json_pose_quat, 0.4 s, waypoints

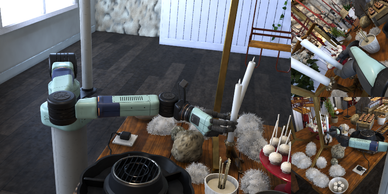R 138 783 195, -44 89 -9, 90 44 -3, 28, tips 16 25 125, 24 69 126, 6 69 125, -10 40 62, -21 40 56. Camera 1235 935 747, -84 -36 -41, -41 91 4
{"arm": {"position": [0.138, 0.783, 0.195], "rotation": [0.579, -0.398, -0.620, -0.349], "gripper": 0.028, "thumb": [0.016, 0.025, 0.125], "index": [0.024, 0.069, 0.126], "middle": [0.006, 0.069, 0.125], "ring": [-0.010, 0.040, 0.062], "little": [-0.021, 0.040, 0.056]}}

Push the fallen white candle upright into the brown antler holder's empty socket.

{"arm": {"position": [0.136, 0.785, 0.201], "thumb": [0.015, 0.025, 0.125], "index": [0.024, 0.068, 0.126], "middle": [0.006, 0.068, 0.125], "ring": [-0.010, 0.040, 0.065], "little": [-0.021, 0.040, 0.058]}}
